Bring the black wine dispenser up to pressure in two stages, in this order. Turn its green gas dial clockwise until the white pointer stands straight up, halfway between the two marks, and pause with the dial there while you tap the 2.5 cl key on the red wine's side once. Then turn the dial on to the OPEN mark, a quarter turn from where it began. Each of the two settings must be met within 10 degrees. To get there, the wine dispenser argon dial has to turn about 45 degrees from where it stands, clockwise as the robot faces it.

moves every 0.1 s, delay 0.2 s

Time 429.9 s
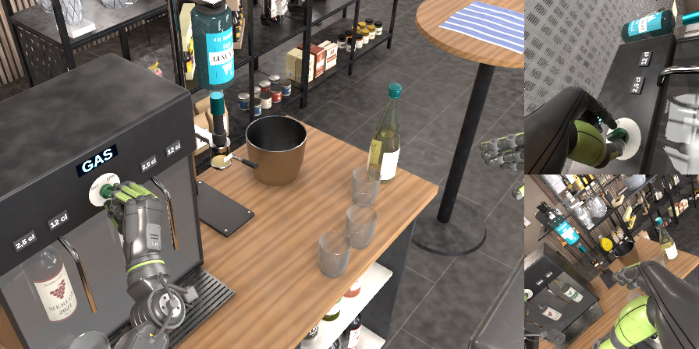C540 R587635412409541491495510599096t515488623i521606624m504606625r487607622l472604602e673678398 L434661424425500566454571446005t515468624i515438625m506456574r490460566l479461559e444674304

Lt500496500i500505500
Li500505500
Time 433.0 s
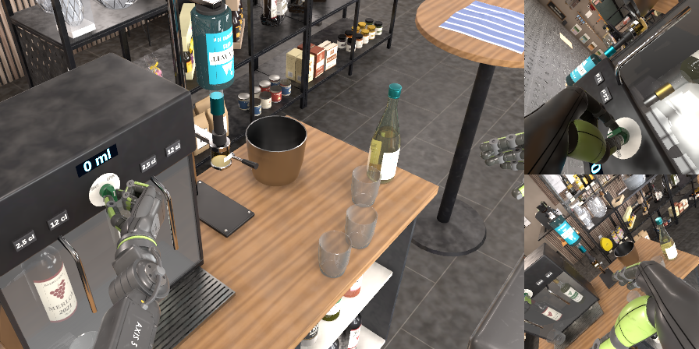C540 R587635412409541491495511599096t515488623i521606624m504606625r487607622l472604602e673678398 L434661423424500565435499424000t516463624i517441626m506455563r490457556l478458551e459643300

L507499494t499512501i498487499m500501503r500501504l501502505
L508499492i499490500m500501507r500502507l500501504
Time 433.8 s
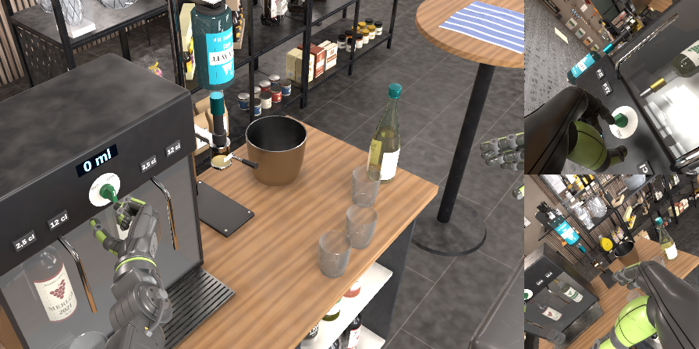C540 R587635412409541491495511599096t515488623i521606624m504606625r487607622l472604602e673678398 L431661408419500559441499419019t515477625i515429625m506457573r490459564l478460557e466644287

L462499466500490499500
L462499471500491499500l501500501
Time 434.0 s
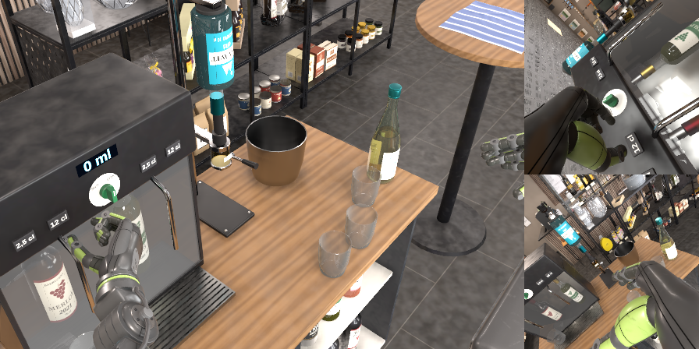C540 R587635411409541491495510599096t515488623i521606624m504606625r487607622l472604602e673678398 L423661399415499553447500415019t515477625i515429625m506457574r490459565l478460558e468647281

L466499480500493500500
L473499489500495500500
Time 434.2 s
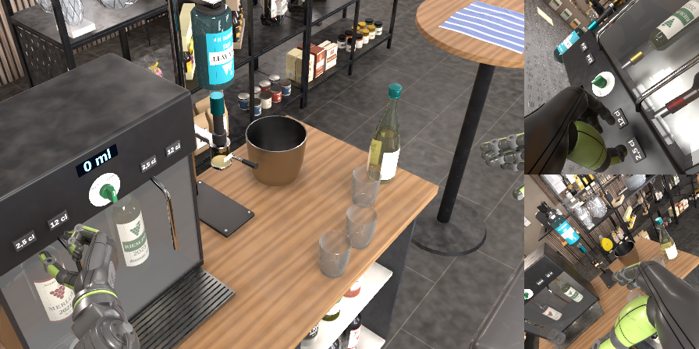C540 R587635411409541491495510599096t515488623i521606624m504606625r487607622l472604602e673678398 L414661392412500548452500412019t515477625i515429625m506457574r490459566l478460559e469649278

L486499496l500501501
L497499499
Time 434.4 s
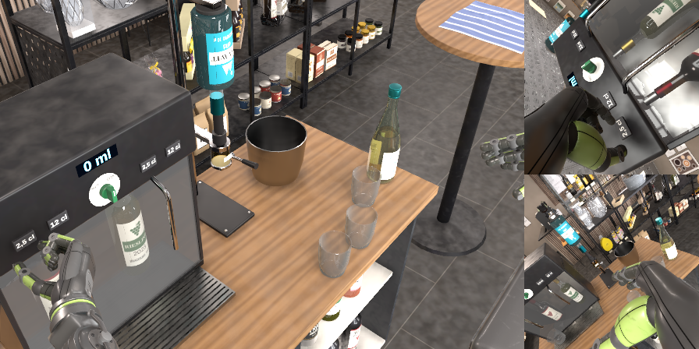C540 R587635411409541491495510599096t515488623i521606624m504606625r487607622l472604602e673678398 L408661389410500544456500410019t515477625i515429625m506457574r490459566l479460559e468650277

hold
hold
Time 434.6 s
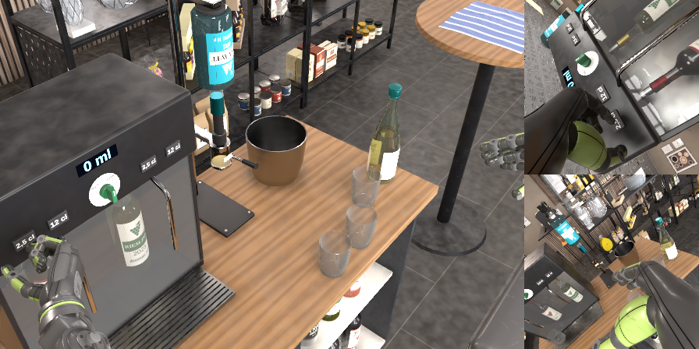C540 R587635411409541491495510599096t515488623i521606624m504606625r487607622l472604602e673678398 L406661389410500544456500410019t515477625i515429625m506457574r490460566l478461560e468651277

Ll501500500
hold
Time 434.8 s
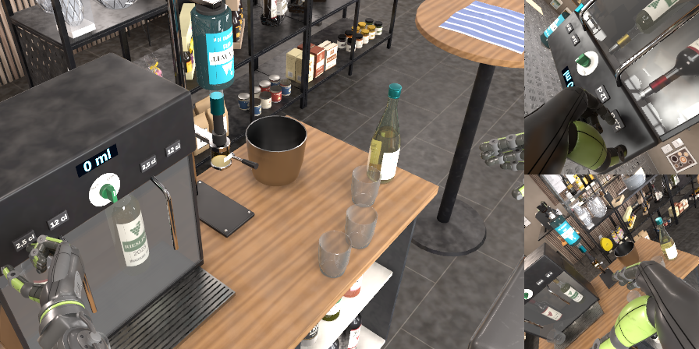C540 R587635411409541491495510599096t515488623i521606624m504606625r487607622l472604602e673678398 L406661389410500544456500410019t515477625i515429625m506457574r490460566l478461560e468650277

L501498501
L501498502
L502499501
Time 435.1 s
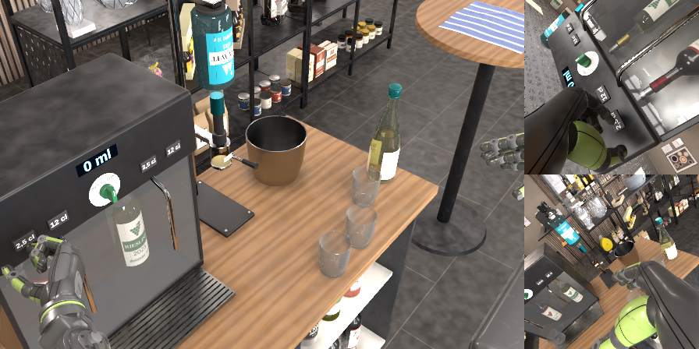C540 R587635411409541491495510599096t515488623i521606624m504606625r487607622l472604602e673678398 L406661389410500544456500410019t515477625i515429625m506457574r490459566l479461560e468650278

hold
hold
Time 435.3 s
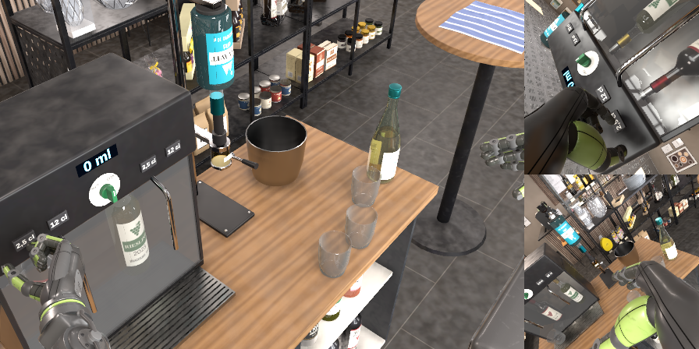C540 R587635411409541491495510599096t515488623i521606624m504606625r487607622l472604602e673678398 L406661390410500544456500410019t515477625i515429625m506457574r490459566l479461560e468650278

L498499502
L495499504
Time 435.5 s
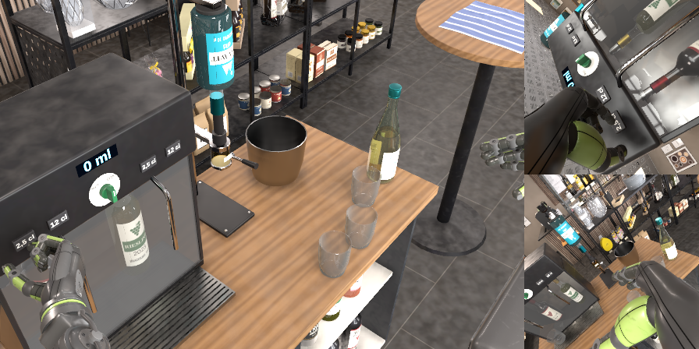C540 R587635411409541491495510599096t515488623i521606624m504606625r487607622l472604602e673678398 L407661390410500544456500410019t515477625i515429625m506457574r490459566l479461560e468650278

L495499505
L496499505
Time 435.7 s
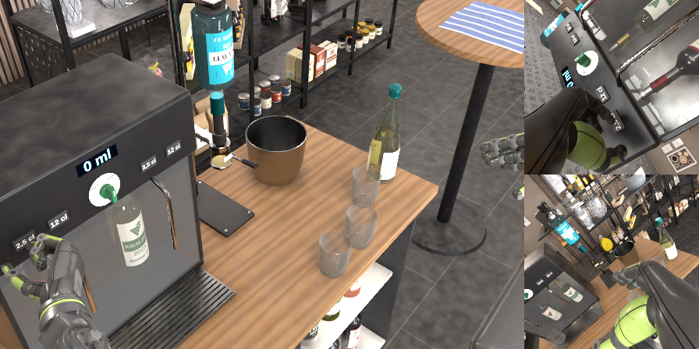C540 R587635411409541491495510599096t515488623i521606624m504606625r487607622l472604602e673678398 L405661391410500544456500410019t515477625i515429625m506457574r490459566l479461560e467650279

L498499504
hold
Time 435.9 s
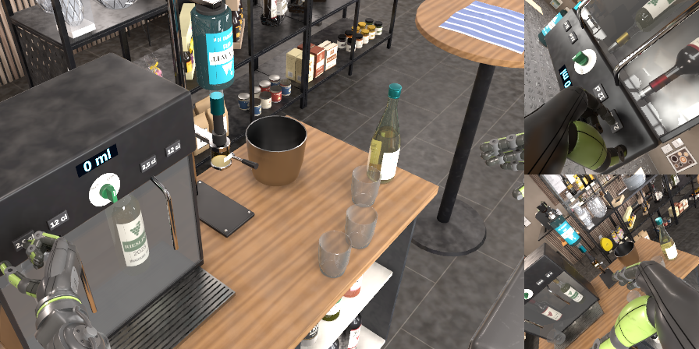C540 R587635411409541491495510599096t515488623i521606624m504606625r487607622l472604602e673678398 L404661392410500544456500410018t515477625i515430625m506457574r490459566l479461560e466650280

L503499497
L509499494
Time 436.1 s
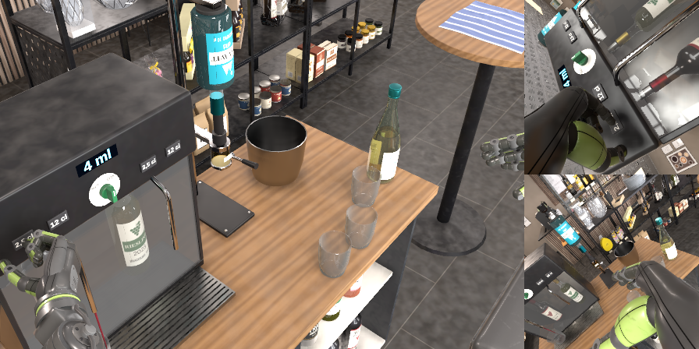C540 R587635411409540491495510599096t515488623i521606624m504606625r487607622l472604602e673678398 L404661392410500544456500410018t515477625i515431625m506457574r490459566l479461560e465650280

L518499497500501500500
L527498503500503500500
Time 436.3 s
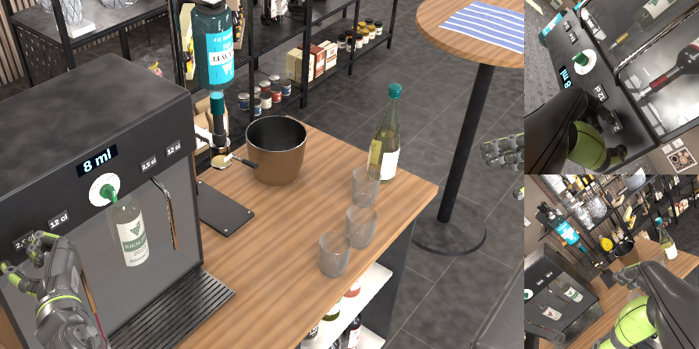C540 R587635411409541491495510599096t515488623i521606624m504606625r487607622l472604602e673678398 L406661391410500544456500410018t515477625i515430625m506457574r490459566l479461560e467650279

L536498514499506501500e506488503
L541498524499508501500
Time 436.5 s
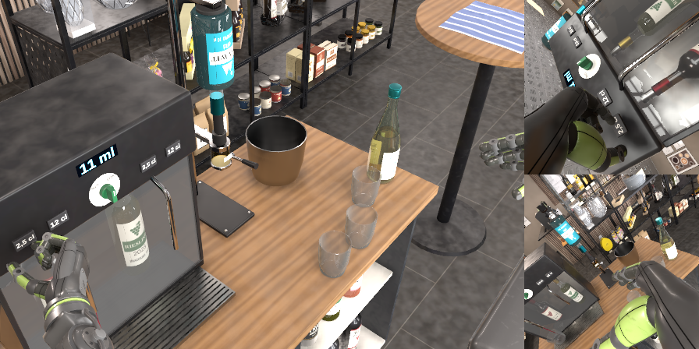C540 R587635411409541491495510599096t515488623i521606624m504606625r487607622l472604602e673678398 L411661391411500546454500411018t515477625i515430625m506457574r490459566l479461560e469649278

L541499531500509500500
L540500535500510500500
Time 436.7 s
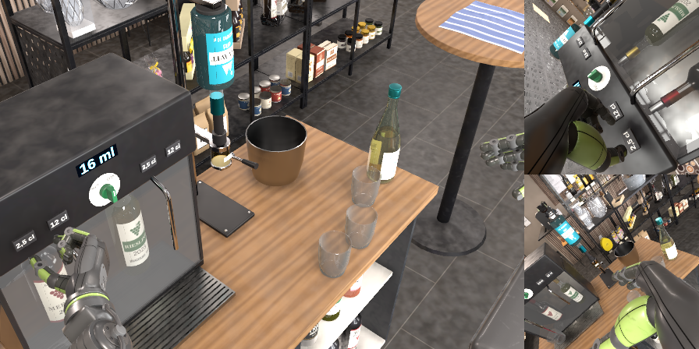C540 R587635411409541491495510599096t515488623i521606624m504606625r487607622l472604602e673678398 L420661397414500551449499414018t515477625i515430625m506457574r490459566l479461560e469645280

L538499537500510501500
L534499535500509501500
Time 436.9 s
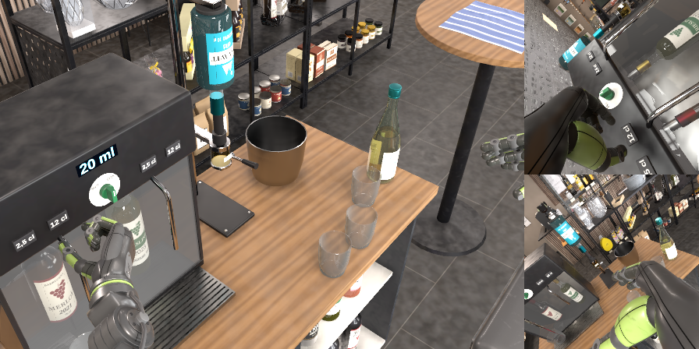C540 R587635411409541491495510599096t515488623i521606624m504606625r487607622l472604602e673678398 L429661405418500557443499418018t515477625i515430625m506457574r490459566l479461560e467644285

L527499527500507500500
L519499517500505500500
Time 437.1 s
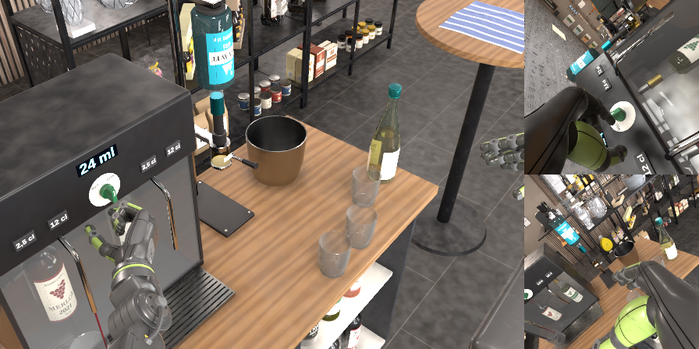C540 R587635412409541491495510599096t515488623i521606624m504606625r487607622l472604602e673678398 L436661413422500562438498422018t515477625i515430625m506457574r490459566l479461560e465641291

L510498508
hold
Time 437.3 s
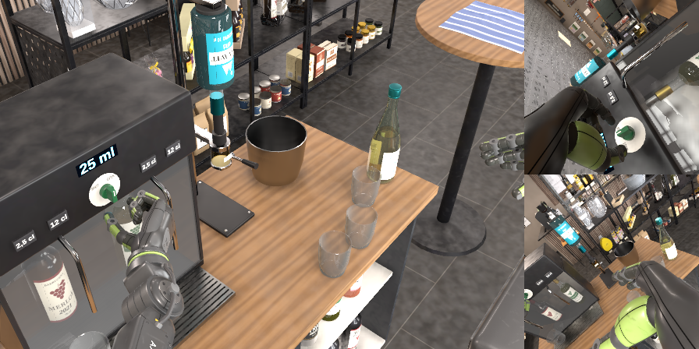C540 R587635412409541491495511599096t515488623i521606624m504606625r487607622l472604602e673678398 L440661417424500565435498424018t515477625i515430625m506457574r490459566l479461560e464640294

hold
hold
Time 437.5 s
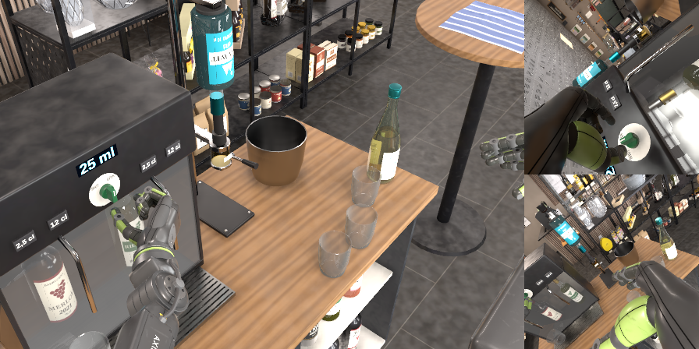C540 R587635412409541491495510599096t515488623i521606624m504606625r487607622l472604602e673678398 L441661418424500565435498424018t515477625i515430625m506457574r490459566l479461560e463640295

hold
hold
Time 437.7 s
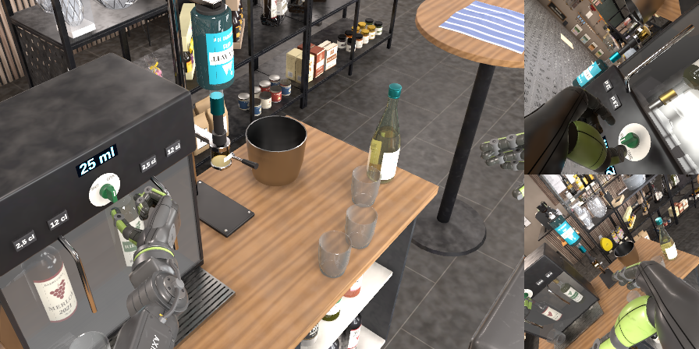C540 R587635412409541491495510599096t515488623i521606624m504606625r487607622l472604602e673678398 L441661418424500565435498424018t515477625i515430625m506457574r490459566l479461560e463640295

L501499499
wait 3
Le497505498
Le493511497
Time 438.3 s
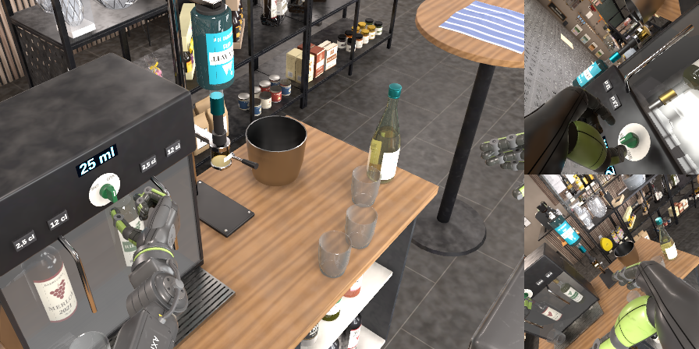C540 R587635412409541491495510599096t515488623i521606624m504606625r487607622l472604602e673678398 L441661418424500566434498424018t515477625i515430625m506457574r490459566l479461560e463641295

Le491513497
Le491513498
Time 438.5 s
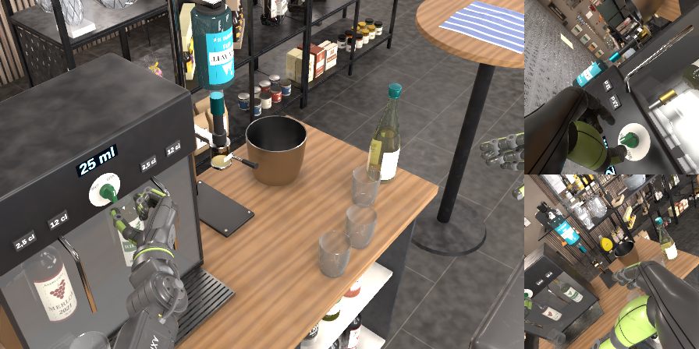C540 R587635412409541491495510599096t515488623i521606624m504606625r487607622l472604602e673678398 L441661418424500566434498424018t515477625i515430625m506457574r490459566l479461560e462643294

Le492513498
L501499499e492513499
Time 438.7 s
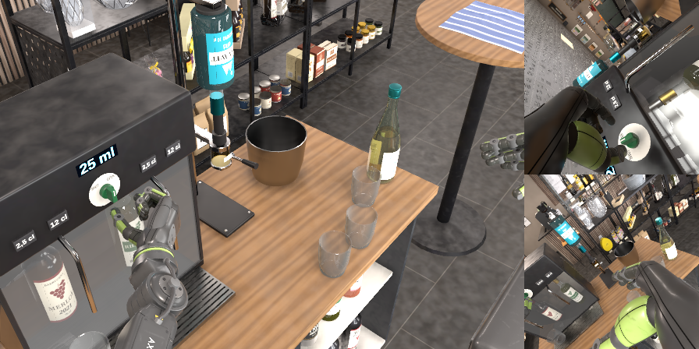C540 R587635412409541491495510599096t515488623i521606624m504606625r487607622l472604602e673678398 L441661418424500566434498424018t515477625i515430625m506457574r490459566l479461560e460646294

Le492513499
Le492514499
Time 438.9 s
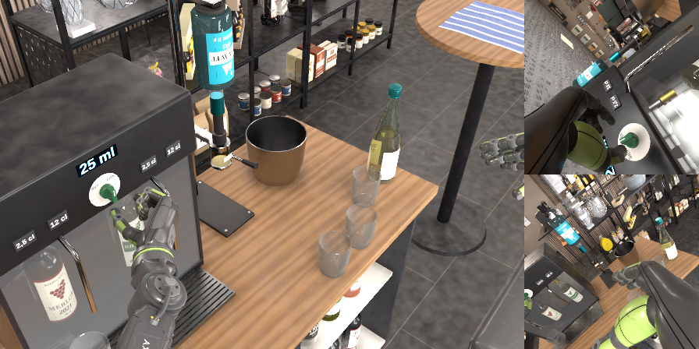C540 R587635412409541491495510599096t515488623i521606624m504606625r487607622l472604602e673678398 L441661418424500566434498424018t515477625i515430625m506457574r490459566l479461560e458649293

Le492515500
Le492515500
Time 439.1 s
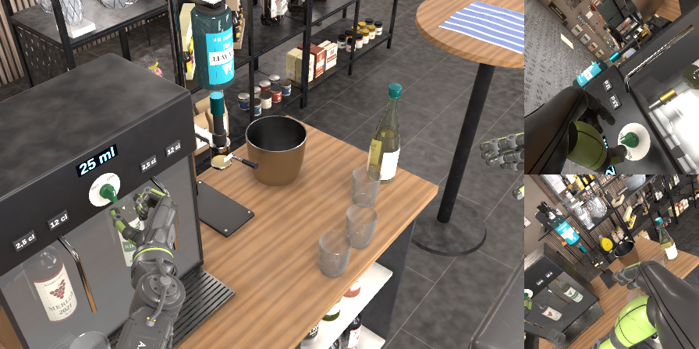C540 R587635412409541491495510599096t515488623i521606624m504606625r487607622l472604602e673678398 L441661418424500565435498424018t515477625i515430625m506457574r490459566l479461560e456652293

Le492516501
Le491518501
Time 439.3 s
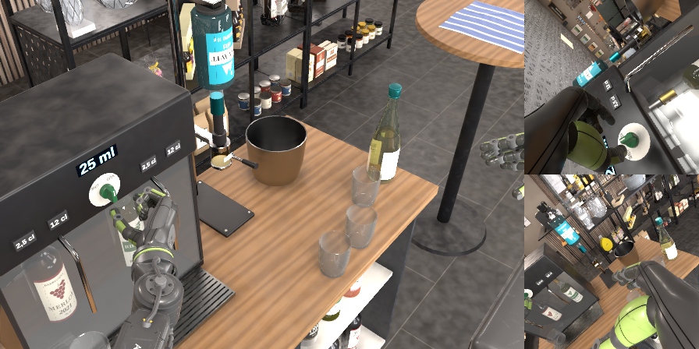C540 R587635412409541491495510599096t515488623i521606624m504606625r487607622l472604602e673678398 L441661418424500566435498424018t515477625i515430625m506457574r490459566l479461560e454655293

Le491519502
Le492518503
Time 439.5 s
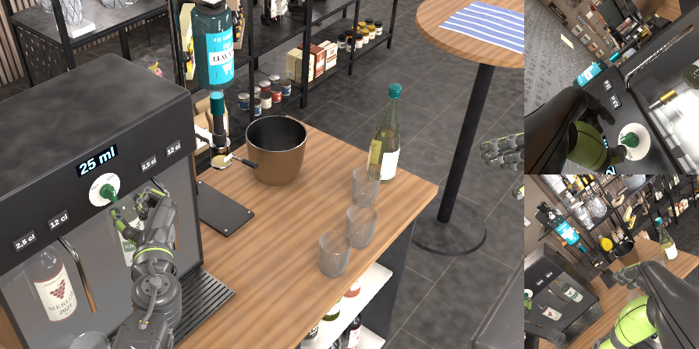C540 R587635412409541491495510599096t515488623i521606624m504606625r487607622l472604602e673678398 L441661418424500565435498424018t515477625i515430625m506457574r490459566l479461560e452659293

Le492519504
Le492520504
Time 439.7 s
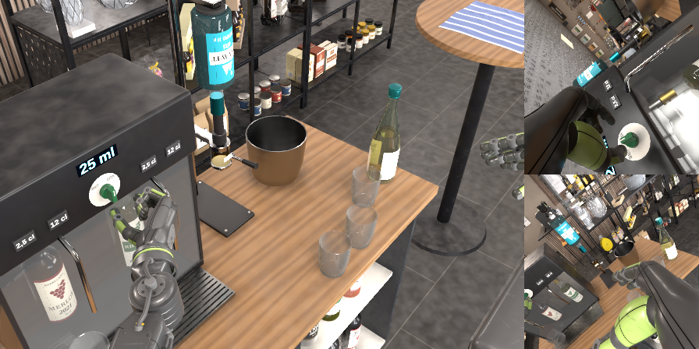C540 R587635412409541491495510599096t515488623i521606624m504606625r487607622l472604602e673678398 L441661418424500566434498424018t515477625i515430625m506457574r490459566l479461560e451663294

Le492521505
Le492522505
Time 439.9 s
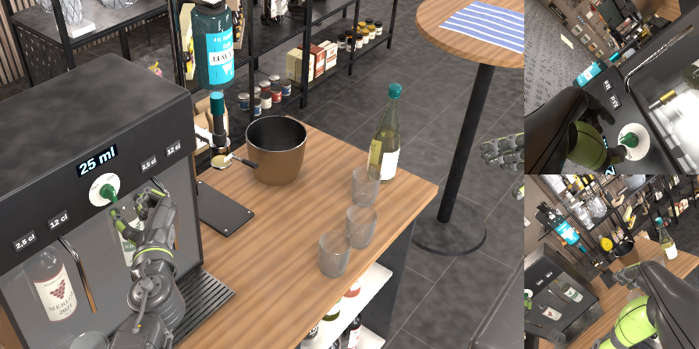C540 R587635412409541491495510599096t515488623i521606624m504606625r487607622l472604602e673678398 L441661418424500566435498424018t515477625i515430625m506457574r490459566l479461560e449667295

Le493521507
Le494519507
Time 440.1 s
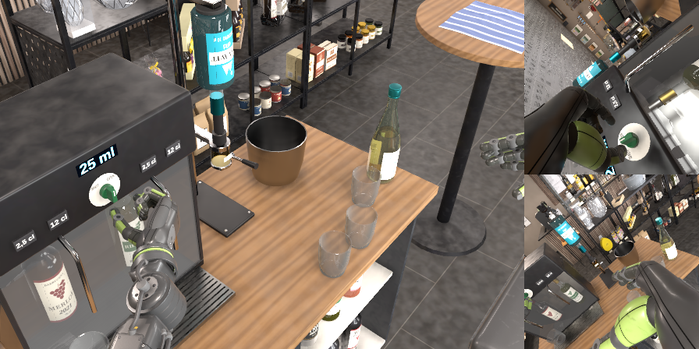C540 R587635412409541491495510599096t515488623i521606624m504606625r487607622l472604602e673678398 L441661418425500566434498425018t515477625i515430625m506457574r490459566l479461560e447672296

L501499500t500498500e494520509
L497498504t500494500i500504500
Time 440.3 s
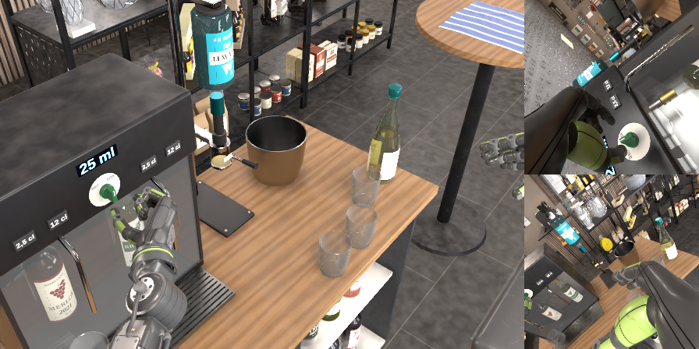C540 R587635412409541491495510599096t515488623i521606624m504606625r487607622l472604602e673678398 L441661418424500566434498424018t515477625i515430625m506457574r490459566l479461560e446677297

L491499510501500499500
L488500512t500494500i500505500
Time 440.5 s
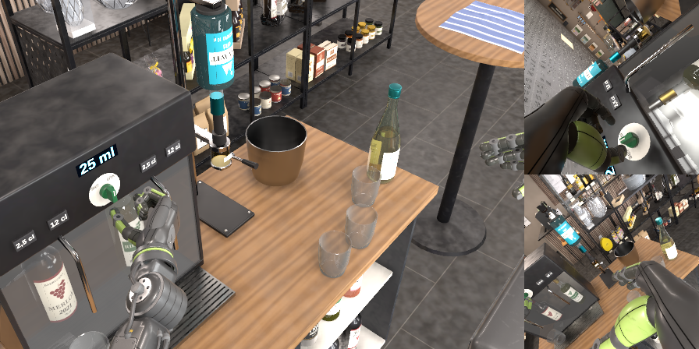C540 R587635412409541491495510599096t515488623i521606624m504606625r487607622l472604602e673678398 L441661418425500566434498425017t515476625i515430625m506457574r490459566l479461560e445680299

L489499510t500495500i500505500
L492498507t500495500i500505500
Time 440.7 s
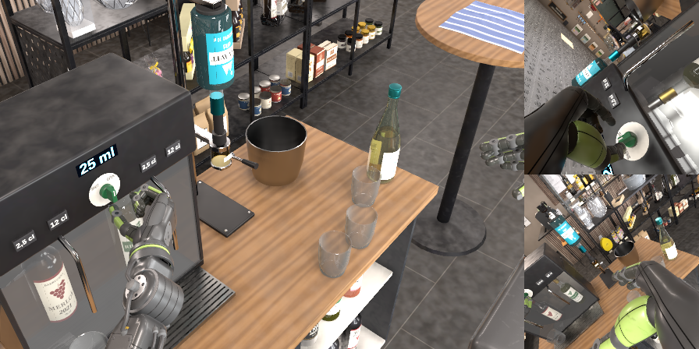C540 R587635412409541491495510599096t515488623i521606624m504606625r487607622l472604602e673678398 L438661421424500566434499425012t515472625i515433625m506457574r490459566l479461560e444680301

L495498504t500495500i500505500
L498498502t500495500i500505500
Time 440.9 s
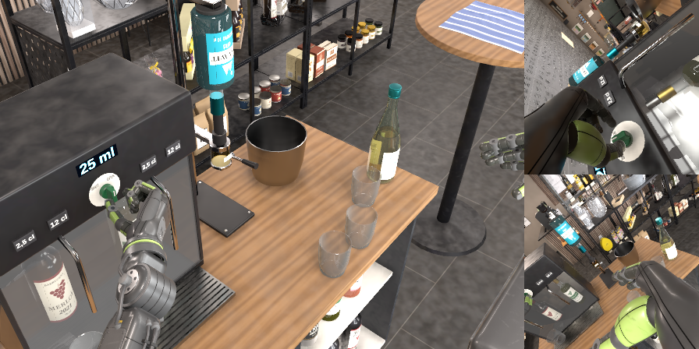C540 R587635412409541491495511599096t515488623i521606624m504606625r487607622l472604602e673678398 L435661423424500566434499424008t515469625i515435625m506457574r490459566l479461560e443680303

L500498500t500495500i501505500
Lt500500499i501505500
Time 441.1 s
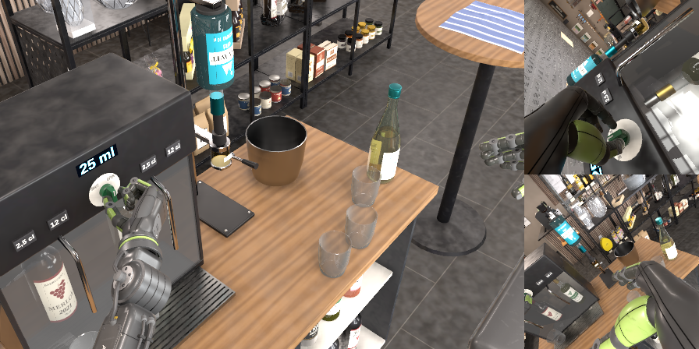C540 R587635412409541491495511599096t515488623i521606624m504606625r487607622l472604602e673678398 L434661424424500566434499424003t515466625i515438625m506457574r490459566l479461560e443680304

Lt500500499i501505500
Li500505500
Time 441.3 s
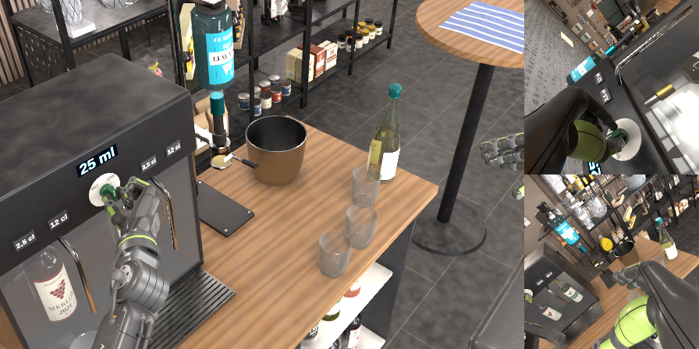C540 R587635412409541491495510599096t515488623i521606624m504606625r487607622l472604602e673678398 L434661424424500566434499424001t515464625i516441626m506457574r490459566l479461560e443680304

Lt500492498i500506498
Lt502481494i503515493m500500497r500500497l500500498
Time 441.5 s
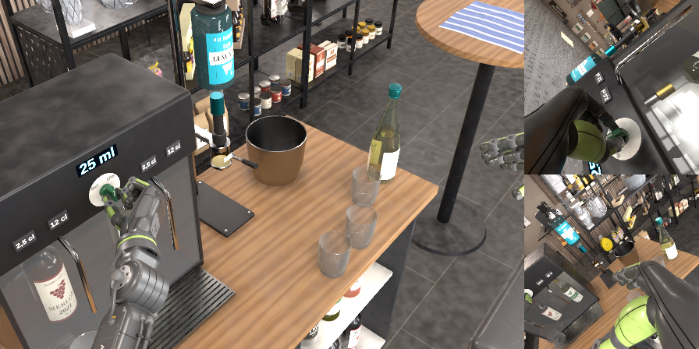C540 R587635412409541491495510599096t515488623i521606624m504606625r487607622l472604602e673678398 L434661424425500566434499425000t515465624i516443626m506457574r490459566l479461560e443680304

Lt503472489i505523488
Lt503471488i505525487m500500497r500500497l501500497
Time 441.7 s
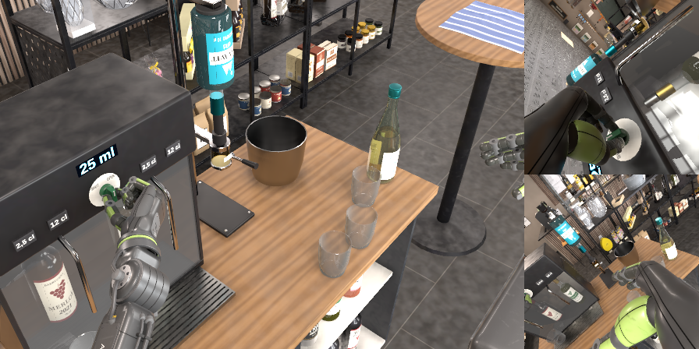C540 R587635412409541491495511599096t515488623i521606624m504606625r487607622l472604602e673678398 L434661424425500566434499425000t515465624i516445626m506457574r490459566l479461560e443680304

Lm500500497r500500497l501499497
L502498499496500504500m500500497r500500497
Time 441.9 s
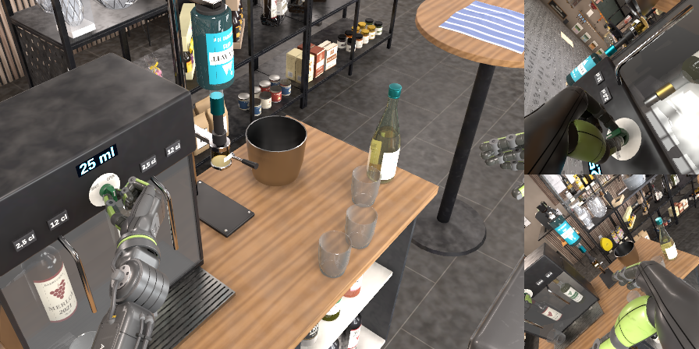C540 R587635412409541491495510599096t515488623i521606624m504606625r487607622l472604602e673678398 L434661424424500566434499424000t515463624i516445625m506457572r490460564l479461558e443680304

L502498499490500510500m500500497r500500497l501500498
L502498499482500516500m500500497r500500497l500500498
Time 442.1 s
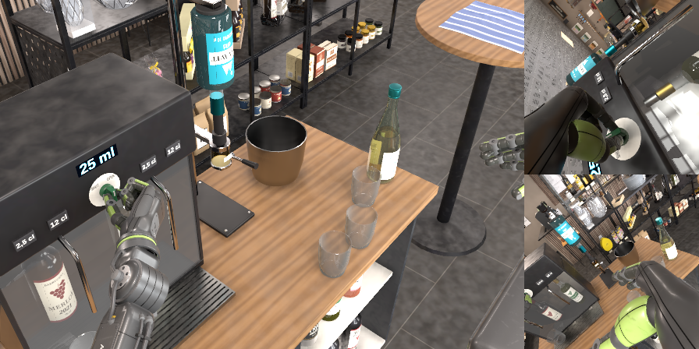C540 R587635412409541491495510599096t515488623i521606624m504606625r487607622l472604602e673678398 L434661424424500566435498424000t515462624i516445625m506457570r490460562l479461556e443680304

L502498500476500521500
L502499500473500523500m500500497r500499497l500500498
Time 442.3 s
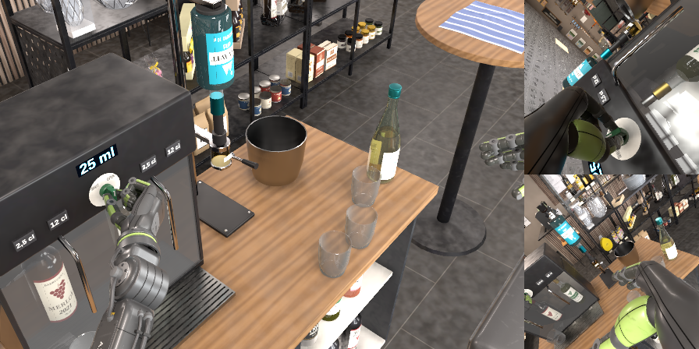C540 R587635412409541491495510599096t515488623i521606624m504606625r487607622l472604602e673678398 L434661424424500565435485425000t515462624i516445625m506456568r490460561l479460555e443678306

L502499500473500523500
L502499500478500519500m500500497r500499498l500499498
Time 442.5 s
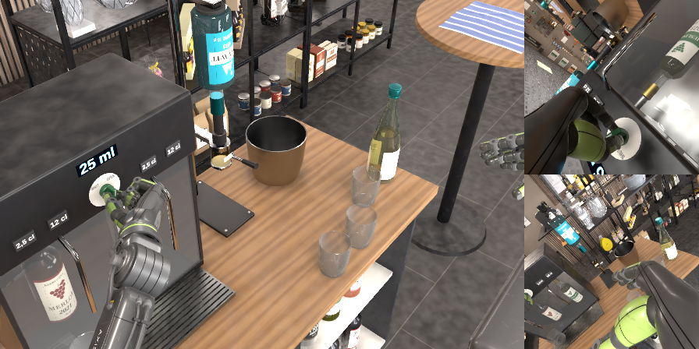C540 R587635412409541491495510599096t515488623i521606624m504606625r487607622l472604602e673678398 L434661424424500565440460431000t515462624i516445625m506456567r490460559l479460554e441680313

L502499500484500514500
L503499500491500508500
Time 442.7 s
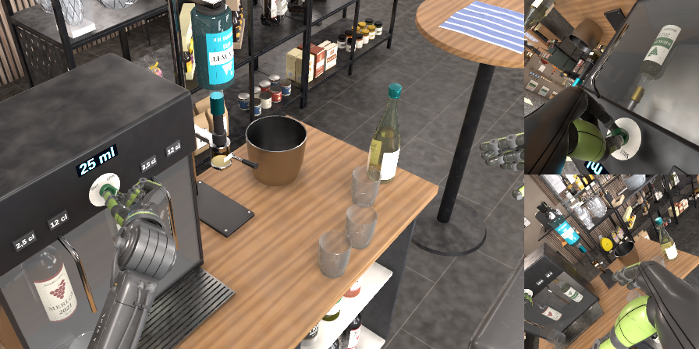C540 R587635412409541491495510599096t515488623i521606624m504606625r487607622l472604602e673678398 L434661424425500566448438441000t515462624i516445625m507456565r490459558l479460553e440685324

Lm500499498r500499499l500499499
L502499500499499501500
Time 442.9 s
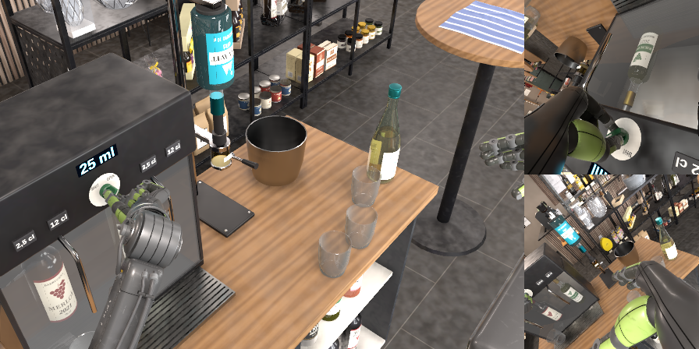C540 R587635412409541491495510599096t515488623i521606624m504606625r487607622l472604602e673678398 L434661424425500566454428448000t516463624i516445625m507456564r490459557l478459552e440688330

hold
hold
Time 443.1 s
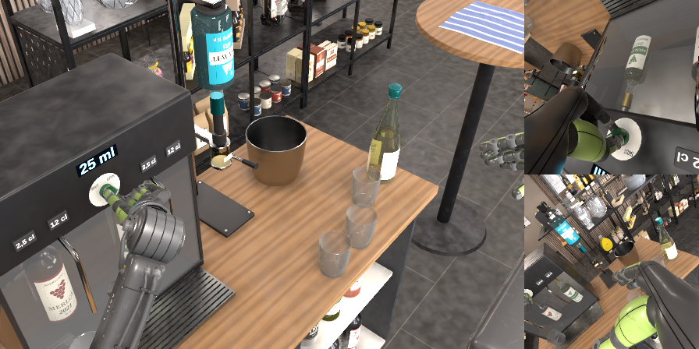C540 R587635412409541491495510599096t515488623i521606624m504606625r487607622l472604602e673678398 L434661424425500566455427449000t516462624i516445625m507456563r490458557l478459551e440688331

Lt502474488i504524488r499499499
L503499499t501487495i502512495
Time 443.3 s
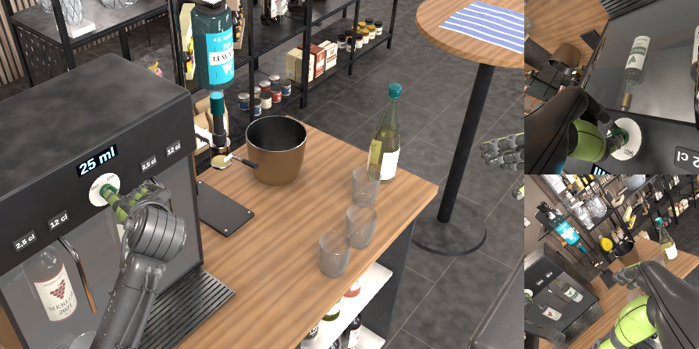C540 R587635412409541491495510599096t515488623i521606624m504606625r487607622l472604602e673678398 L434661424424501565455427449000t516463624i516445625m507455562r490458556l478459551e440688331

Lt500501500i499500500r500501500
L503499499t500502500i499498500r501501501
L504498498t500504500i500495500
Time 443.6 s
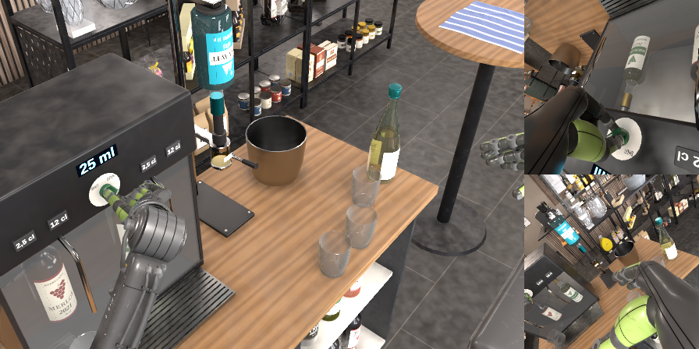C540 R587635412409541491495511599096t515488623i521606624m504606625r487607622l472604602e673678398 L434661424424500565455427449000t516463624i517445625m507455562r490457556l478459551e440688331

L504498497t499510500i499487500m500501503r500501502l500501502
L505498496t499524499i499476500m500501507r499499504l500501503
